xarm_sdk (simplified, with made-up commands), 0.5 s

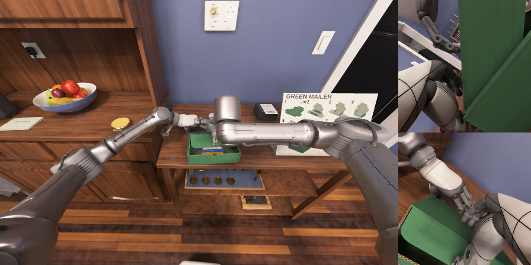R 624 -19 930, 1 0 -100, 99 12 1, 71, tips 11 5 134, 25 92 136, 6 94 135, -11 95 132. L 735 40 853, 33 -44 -84, 4 89 -45, 53, tips 13 -17 134, 25 -85 135, 6 -85 135, -11 -86 131. Base. Camera 166 6 1356, 74 5 -67, 7 -100 0
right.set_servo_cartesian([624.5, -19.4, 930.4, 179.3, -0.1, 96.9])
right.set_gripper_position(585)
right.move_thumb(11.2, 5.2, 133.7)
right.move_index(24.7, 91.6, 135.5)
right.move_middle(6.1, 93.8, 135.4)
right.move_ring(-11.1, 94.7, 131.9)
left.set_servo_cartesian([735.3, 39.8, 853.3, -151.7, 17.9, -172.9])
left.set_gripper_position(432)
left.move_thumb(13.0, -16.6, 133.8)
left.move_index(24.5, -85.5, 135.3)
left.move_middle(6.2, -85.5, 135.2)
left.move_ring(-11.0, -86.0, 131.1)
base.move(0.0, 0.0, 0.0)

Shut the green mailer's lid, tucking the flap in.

right.set_servo_cartesian([624.9, -20.2, 902.9, 174.0, -0.9, 96.9])
right.set_gripper_position(527)
right.move_thumb(11.8, 6.6, 134.4)
right.move_index(24.8, 97.2, 135.5)
right.move_middle(6.2, 98.1, 135.4)
right.move_ring(-11.1, 100.6, 131.9)
left.set_servo_cartesian([735.4, 39.9, 853.0, -151.8, 18.0, -173.1])
left.move_thumb(12.8, -17.0, 133.7)
left.move_index(25.1, -85.7, 135.3)
left.move_middle(6.2, -85.6, 135.2)
left.move_ring(-11.1, -85.9, 131.1)
